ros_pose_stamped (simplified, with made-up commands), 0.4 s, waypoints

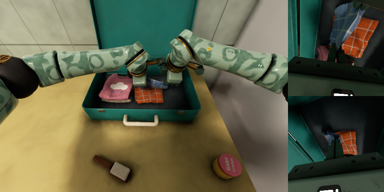R 615 -98 879, 33 10 -94, -94 3 -33, 2. L 640 6 865, 48 -11 -87, -88 -4 -48, 5. Base. Head 0 48. Camera 197 0 1254, 67 0 -74, 0 -100 0
right_pose: {position: {x: 0.6147, y: -0.0977, z: 0.8787}, orientation: {x: -0.690, y: 0.703, z: -0.081, w: 0.154}}
right_gripper: {position: 0.0019}
left_pose: {position: {x: 0.6396, y: 0.0064, z: 0.8654}, orientation: {x: -0.687, y: 0.681, z: -0.216, w: 0.134}}
left_gripper: {position: 0.0046}
base: {forward: 0.0000, left: 0.0000, turn_left: 0.000}
head: {pan: 0.001, tilt: 0.838}

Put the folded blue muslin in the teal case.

right_pose: {position: {x: 0.5932, y: -0.0975, z: 0.8501}, orientation: {x: -0.695, y: 0.706, z: -0.051, w: 0.125}}
right_gripper: {position: 0.0018}
left_pose: {position: {x: 0.6223, y: 0.0061, z: 0.8455}, orientation: {x: -0.692, y: 0.684, z: -0.201, w: 0.119}}
left_gripper: {position: 0.0060}
base: {forward: 0.0000, left: -0.0001, turn_left: 0.000}
